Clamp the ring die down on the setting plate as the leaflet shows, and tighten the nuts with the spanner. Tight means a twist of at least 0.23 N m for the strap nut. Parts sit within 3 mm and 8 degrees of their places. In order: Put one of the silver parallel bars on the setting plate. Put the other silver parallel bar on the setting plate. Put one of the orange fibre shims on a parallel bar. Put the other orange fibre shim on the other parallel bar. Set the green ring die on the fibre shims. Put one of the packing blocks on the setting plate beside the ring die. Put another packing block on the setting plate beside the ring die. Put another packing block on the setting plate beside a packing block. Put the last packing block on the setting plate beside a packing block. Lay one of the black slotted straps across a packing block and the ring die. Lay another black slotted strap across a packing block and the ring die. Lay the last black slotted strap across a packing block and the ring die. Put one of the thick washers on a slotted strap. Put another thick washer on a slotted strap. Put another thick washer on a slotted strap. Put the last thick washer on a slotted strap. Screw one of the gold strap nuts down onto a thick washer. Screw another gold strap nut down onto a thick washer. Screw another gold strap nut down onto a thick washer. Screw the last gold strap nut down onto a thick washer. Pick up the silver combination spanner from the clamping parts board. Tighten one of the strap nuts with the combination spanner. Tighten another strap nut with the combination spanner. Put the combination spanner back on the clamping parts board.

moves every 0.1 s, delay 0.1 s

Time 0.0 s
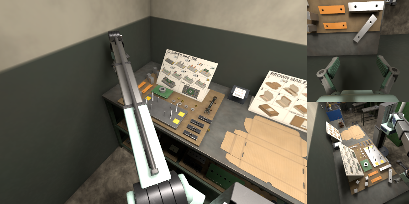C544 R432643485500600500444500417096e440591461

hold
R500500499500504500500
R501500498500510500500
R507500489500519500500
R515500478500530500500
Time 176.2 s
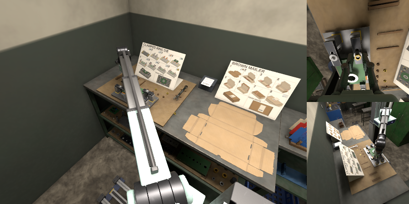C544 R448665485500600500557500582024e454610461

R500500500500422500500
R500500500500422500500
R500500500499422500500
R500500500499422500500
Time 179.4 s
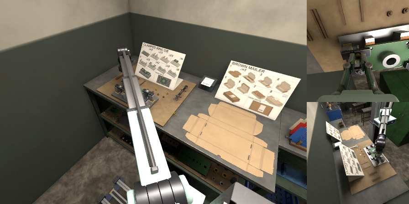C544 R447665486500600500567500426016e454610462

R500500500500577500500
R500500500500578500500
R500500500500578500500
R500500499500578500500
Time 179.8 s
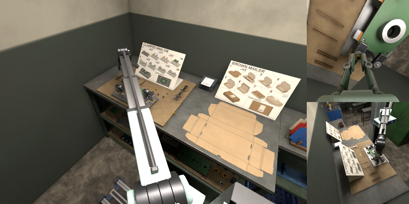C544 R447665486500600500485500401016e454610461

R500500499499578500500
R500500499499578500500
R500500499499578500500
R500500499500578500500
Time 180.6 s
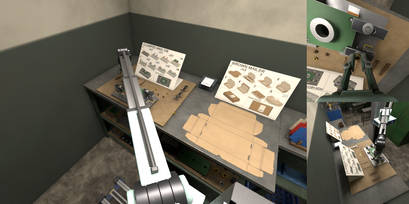C544 R447665486500600500407500536016e454610461

R500500499499578500500
R500500499500578500500
R500500499500578500500
R500500499500578500500
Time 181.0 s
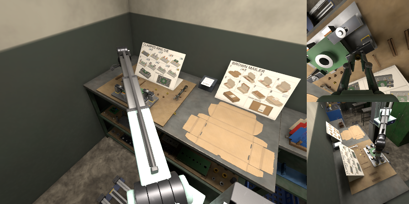C544 R448665485500600500469500595016e454610461

R500500499500578500500
R500500500500576500500
R500500500500567500500
R500500500500555500500
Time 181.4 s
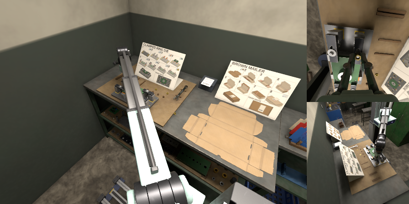C544 R448665485500600500554500584016e454610461

R500500500500539500500
R500500500500525500510
R500500500500513500508
hold
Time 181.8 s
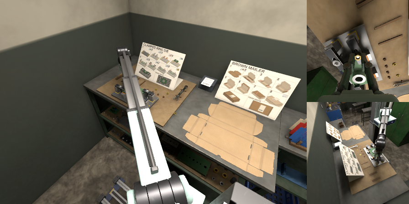C544 R448665485500600500585500553016e454610461

hold
hold
hold
R500500500500475500500
R500500500500450500500
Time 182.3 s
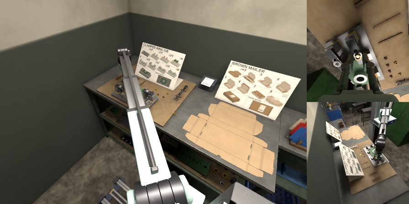C544 R448665485500600500586500551024e454610461

R500500500500431500500
R500500500500425500500
R500500500500423500500
R500500500500423500500
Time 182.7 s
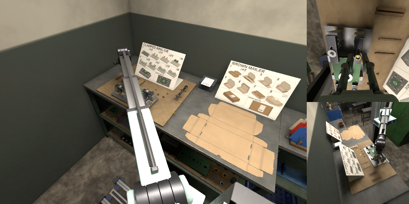C544 R448665485500600500538500593024e454610461

R500500500500422500500
R500500500500422500500
R500500500500422500500
R500500500500422500500
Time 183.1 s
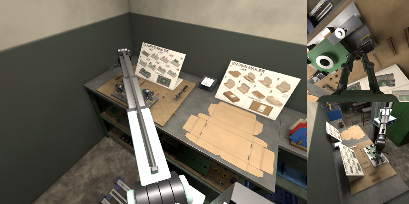C544 R448665485500600500452500588024e454610461

R500500500500422500500
R500500500500422500500
R500500500500422500500
R500500500500423500500
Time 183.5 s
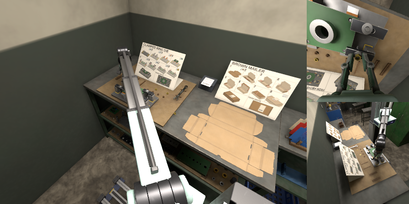C544 R448665485500600500401500517024e454610461

R500500500500423500500
R500500500500422500500
R500500500500422500500
R500500500500422500500
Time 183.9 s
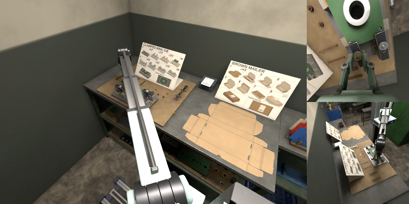C544 R448665485500600500425500434024e454610461

R500500500500422500500
R500500500500422500500
R500500500500422500500
R500500500500424500500
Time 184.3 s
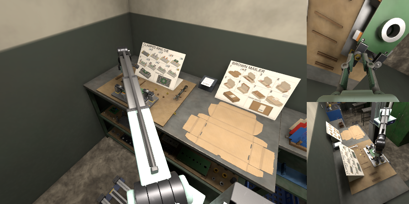C544 R448665485500600500504500400024e454610462

R500500500500433500500
R500500500500445500500
R500500500500462500500
R500500500500475500487
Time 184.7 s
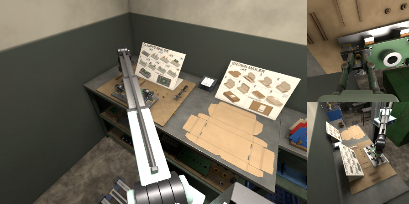C544 R448665485500600499574499433024e454610462

hold
hold
hold
hold
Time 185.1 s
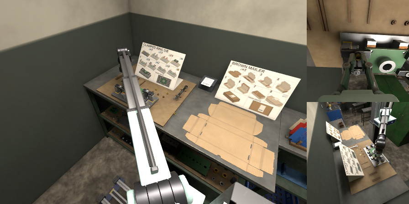C544 R447665486500600500587499450016e454610462

hold
R500500500500524500494
R500500500500549500500
R500500500500568500500
R500500500500575500500
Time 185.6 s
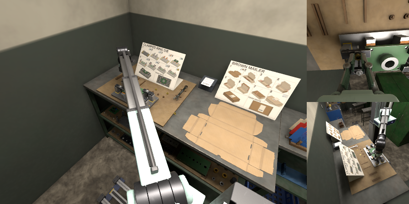C544 R447665486500600500574500433016e454610462

R500500500500577500500
R500500500500578500500
R500500499500578500500
R500500499500578499500
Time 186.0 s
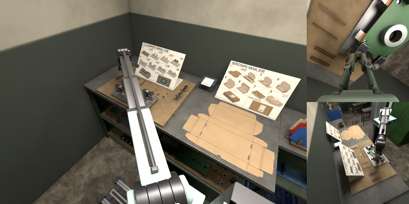C544 R447665486500600500496500400016e454610462

R500500499500578499500
R500500499500578500500
R500500499500578500500
R500500499500578500500
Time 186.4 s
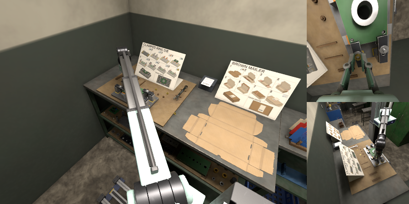C544 R447665485500600500420500440016e454610461

R500500499500578500500
R500500499500578500500
R500500499499578500500
R500500499499578500500
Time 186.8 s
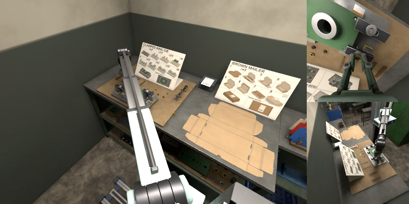C544 R447665485500600500403500525016e454610461

R500500499500578500500
R500500499500577500500
R500500499500577500500
R500500499500578500500
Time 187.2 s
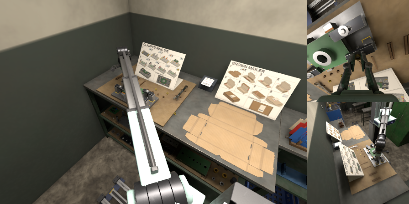C544 R448665485500600500459500591016e454610461

R500500499500578500500
R500500500500576500500
R500500500500567500500
R500500500500555500500
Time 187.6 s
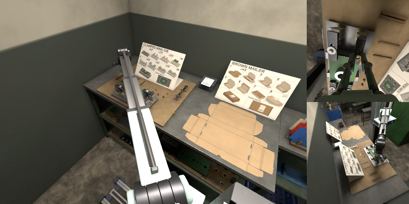C544 R448665485500600500545500589016e454610461

R500500500500539500500
R500500500500525500510
R500500500500513500508
hold
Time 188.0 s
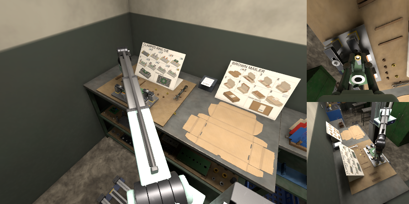C544 R448665486500600500584500555016e454610461

hold
hold
hold
R500500500500475500500
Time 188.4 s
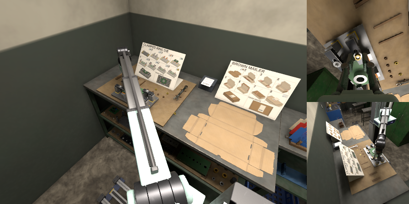C544 R448665485500600500586500551024e454610461

R500500500500450500500
R500500500500432500500
R500500500500425500500
R500500500500423500500
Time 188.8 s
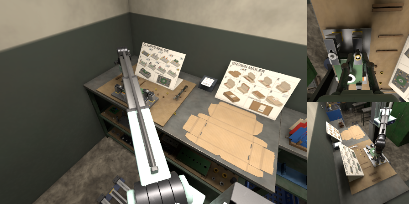C544 R448665485500600500548500588024e454610461

R500500500500422500500
R500500500500422500500
R500500500500422500500
R500500500500422500500
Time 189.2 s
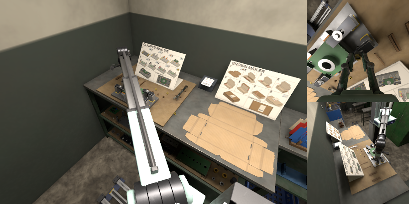C544 R448665485500600500462500592024e454610461

R500500500500422500500
R500500500500423500500
R500500500500423500500
R500500500500422500500
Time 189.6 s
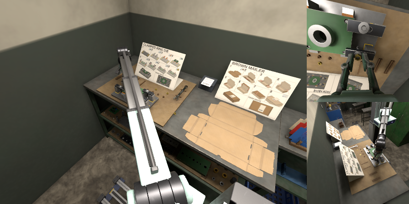C544 R448665485500600500404500528024e454610461

R500500500500422500500
R500500500500422500500
R500500500500422500500
R500500500500422500500
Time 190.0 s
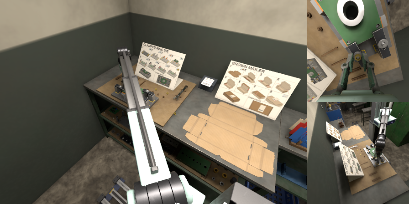C544 R448665485500600500418500443024e454610461

R500500500500422500500
R500500500500422500500
R500500500500422500500
R500500500500422500500
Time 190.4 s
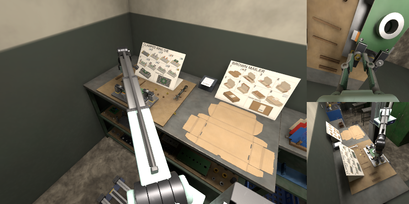C544 R448665485500600500493500400024e454610462

R500500500500424500500
R500500500500433500500
R500500500500445500500
R500500500500462500500
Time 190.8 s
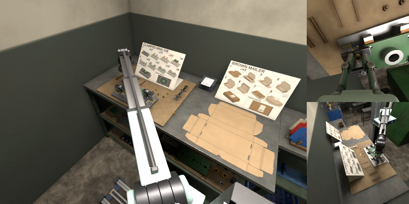C544 R448665486500600500569500428024e454610462

R500500500500476500487
R500500500500487500500
hold
hold
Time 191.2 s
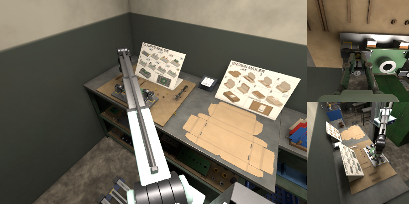C544 R447665485500600500587500450016e454610462

hold
R500500500500500500494
hold
hold
R500500500500525500500
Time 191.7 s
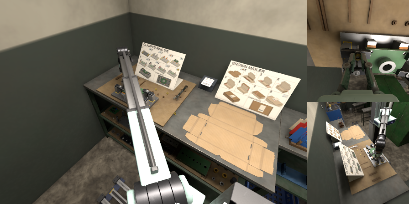C544 R447665486500600500587500451016e454610462

R500500500500550500500
R500500500500569500500
R500500500500575500500
R500500500500577500500
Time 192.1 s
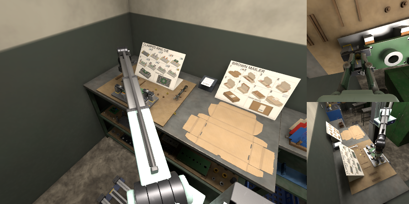C544 R447665486500600500558500419016e454610462

R500500500500577500500
R500500500500578500500
R500500499500578499500
R500500499500578500500
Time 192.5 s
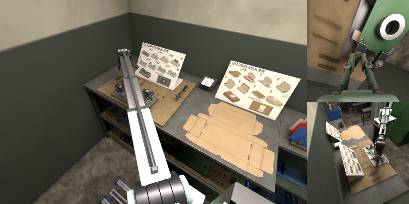C544 R447665486500600500474500403016e454610461

R500500499500578500500
R500500499500578500500
R500500499499578500500
R500500499499578500500
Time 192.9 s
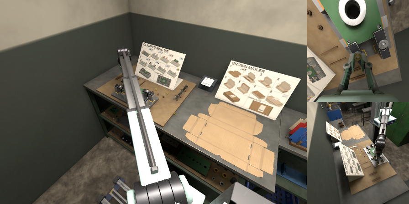C544 R447665485500600500408500460016e454610461

R500500499499578500500
R500500499500578500500
R500500499500578500500
R500500499500577500500
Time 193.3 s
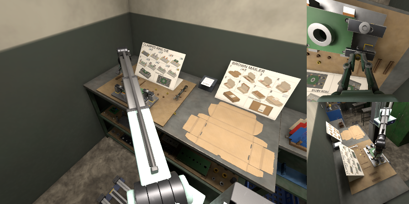C544 R447666486500600500411500546016e454610461

R500500499500577500500
R500500499500578500500
R500500499500578500500
R500500499500578500500
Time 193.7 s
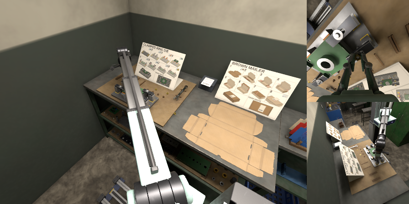C544 R448666485500600500480500598016e454610461

R500500500500576500500
R500500500500567500500
R500500500500555500500
R500500500500539500500
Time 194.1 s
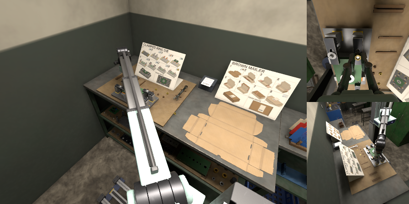C544 R448666485500600500561500579016e454610461

R500500500500525500510
R500500500500513500508
hold
hold
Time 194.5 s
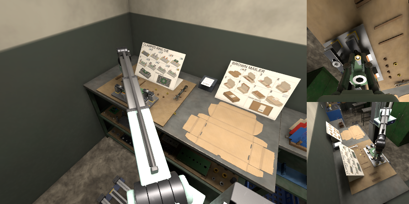C544 R448666485500600500585500552021e454610461

hold
hold
R500500500500475500500
R500500500500450500500
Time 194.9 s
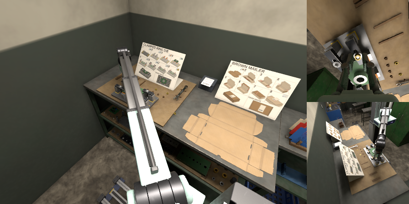C544 R448666485500600500586500552024e454611461

R500500500500432500500
R500500500500425500500
R500500500500423500500
R500500500500422500500
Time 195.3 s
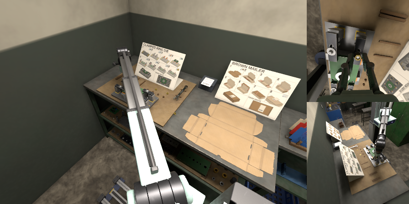C544 R448666485500600500528500596024e454611461

R500500500500422500500
R500500500500422500500
R500500500499422500500
R500500500499422500500
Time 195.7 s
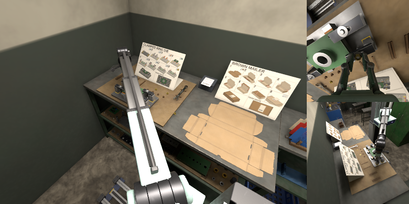C544 R448666485500600500442500582024e454611461

R500500500500422500500
R500500500500423500500
R500499500500423500500
R500499500500422500500
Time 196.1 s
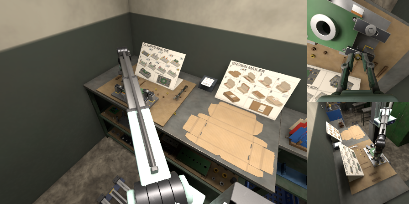C544 R448666485500600500400500507024e454611461

R500500500500422500500
R500500500500422500500
R500500500500422500500
R500500500500422500500
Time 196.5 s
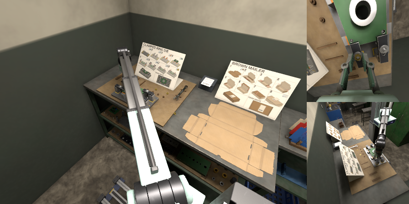C544 R448666485500600500432500426024e454610461

R500500500500422500500
R500500500500422500500
R500500500500422500500
R500500500500424500500
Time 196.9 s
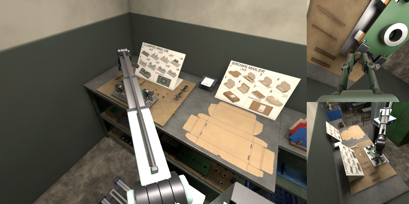C544 R448666485500600500515500401024e454610461

R500500500500433500500
R500500500500445500500
R500500500500462500500
R500500500500475500487
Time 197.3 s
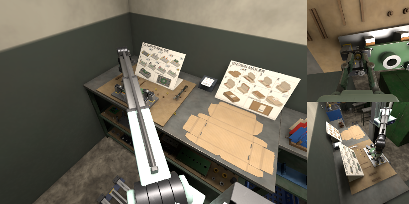C544 R448666485500600500578500437024e454610461

hold
hold
hold
hold
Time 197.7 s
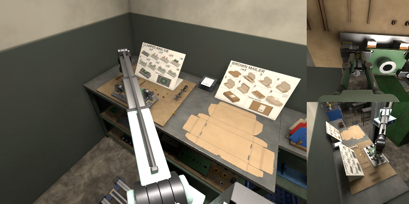C544 R447666485500600500587500450016e454610461

hold
R500500500500500500494
hold
hold
R500500500500525500500
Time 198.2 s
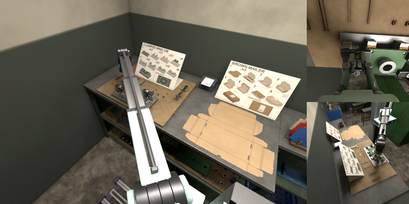C544 R447666485500600500587500451016e454610461

R500500500500549500500
R500500500500568500500
R500500500500575500500
R500500500500577500500
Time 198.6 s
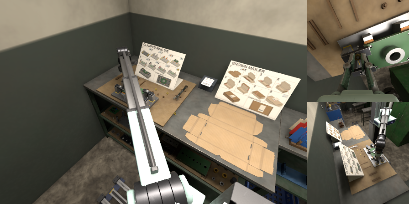C544 R447666486500600500550500413016e454610461

R500500500500578500500
R500500500500578500500
R500500500500578500500
R500500499500578500500
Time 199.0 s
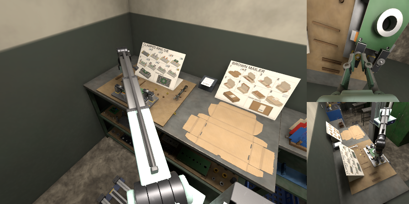C544 R447666486500600500463500407016e454610461

R500500499500578500500
R500500499500578500500
R500500499499578500500
R500500499500578500500
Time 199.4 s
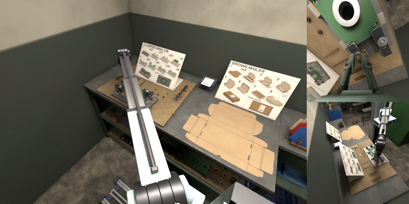C544 R447666485500600500405500470016e454610461

R500500499500577500500
R500500499500577500500
R500500499500578500500
R500500499500578500500
